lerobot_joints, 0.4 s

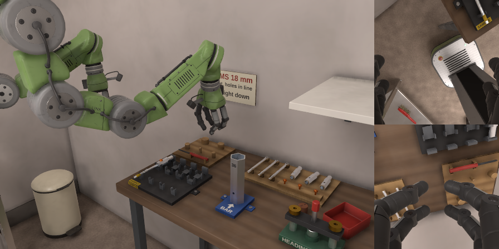R joints 8 7 46 66 63 -139 -37, 586 -221 192, 19 15 -97, 4 99 16, 19, tips 18 -17 147, 18 18 147, -18 18 147, -18 -17 147. L joints -13 -51 92 78 71 -154 141, 375 107 215, 3 -10 -99, -50 -86 7, 126, tips 18 74 147, 18 -74 147, -18 -74 147, -18 74 147. Torso joints 776. Base. Camera -153 -905 603, 63 68 -37, 73 -69 -4
{"right_j1.pos": 7.5, "right_j2.pos": 6.5, "right_j3.pos": 46.2, "right_j4.pos": 65.9, "right_j5.pos": 63.3, "right_j6.pos": -138.7, "right_j7.pos": -37.0, "right_grip.pos": 15, "right_thumb_x.pos": 18.4, "right_thumb_y.pos": -17.4, "right_thumb_z.pos": 146.6, "right_index_x.pos": 18.4, "right_index_y.pos": 17.6, "right_index_z.pos": 146.6, "right_middle_x.pos": -18.4, "right_middle_y.pos": 17.8, "right_middle_z.pos": 146.6, "right_ring_x.pos": -18.4, "right_ring_y.pos": -17.3, "right_ring_z.pos": 146.7, "left_j1.pos": -12.8, "left_j2.pos": -50.8, "left_j3.pos": 91.6, "left_j4.pos": 77.6, "left_j5.pos": 71.4, "left_j6.pos": -154.4, "left_j7.pos": 141.1, "left_grip.pos": 100, "left_thumb_x.pos": 18.4, "left_thumb_y.pos": 74.0, "left_thumb_z.pos": 146.6, "left_index_x.pos": 18.4, "left_index_y.pos": -74.1, "left_index_z.pos": 146.5, "left_middle_x.pos": -18.4, "left_middle_y.pos": -74.1, "left_middle_z.pos": 146.5, "left_ring_x.pos": -18.4, "left_ring_y.pos": 74.1, "left_ring_z.pos": 146.5, "t1.pos": 776.2, "forward.pos": 0.0, "left.pos": 0.0, "turn_left.pos": 0.0}

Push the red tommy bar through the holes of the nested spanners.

{"right_j1.pos": 0.0, "right_j2.pos": 16.2, "right_j3.pos": 33.0, "right_j4.pos": 64.5, "right_j5.pos": 56.2, "right_j6.pos": -136.6, "right_j7.pos": -75.7, "right_grip.pos": 16, "right_thumb_x.pos": 18.4, "right_thumb_y.pos": -17.6, "right_thumb_z.pos": 146.7, "right_index_x.pos": 18.4, "right_index_y.pos": 18.1, "right_index_z.pos": 146.8, "right_middle_x.pos": -18.4, "right_middle_y.pos": 18.3, "right_middle_z.pos": 146.7, "right_ring_x.pos": -18.4, "right_ring_y.pos": -17.8, "right_ring_z.pos": 146.8, "left_j1.pos": -12.7, "left_j2.pos": -50.8, "left_j3.pos": 91.6, "left_j4.pos": 77.6, "left_j5.pos": 71.5, "left_j6.pos": -154.4, "left_j7.pos": 141.0, "left_grip.pos": 100, "left_thumb_x.pos": 18.4, "left_thumb_y.pos": 74.0, "left_thumb_z.pos": 146.6, "left_index_x.pos": 18.4, "left_index_y.pos": -74.1, "left_index_z.pos": 146.5, "left_middle_x.pos": -18.4, "left_middle_y.pos": -74.1, "left_middle_z.pos": 146.5, "left_ring_x.pos": -18.4, "left_ring_y.pos": 74.1, "left_ring_z.pos": 146.5, "t1.pos": 776.2, "forward.pos": 0.0, "left.pos": 0.0, "turn_left.pos": 0.0}
